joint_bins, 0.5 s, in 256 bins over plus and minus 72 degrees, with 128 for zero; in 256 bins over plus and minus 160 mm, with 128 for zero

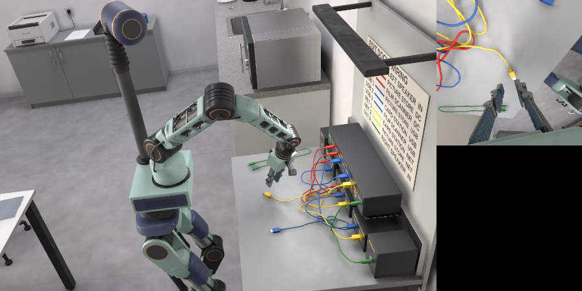R joints 39 47 45 112 -19 47 -113, 424 59 97, -22 31 -93, -81 -59 -1, 31. Torso joints 397. Base. Camera 313 -1231 1160, -6 83 -55, 99 -2 -13

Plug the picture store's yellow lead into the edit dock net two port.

125 132 127 127 123 130 123 57 128 128 128 128
